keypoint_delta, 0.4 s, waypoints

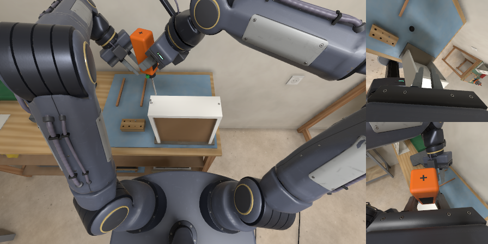R -93 282 356, -66 70 29, 41 1 91, 42. L -165 403 458, 50 87 -3, 76 -42 50, 18. Base. Head 0 60. Camera 746, 0 87 50, 100 0 0

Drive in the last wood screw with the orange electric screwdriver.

R489510501502500507494500489 L469513537529473482531483490 B500500500
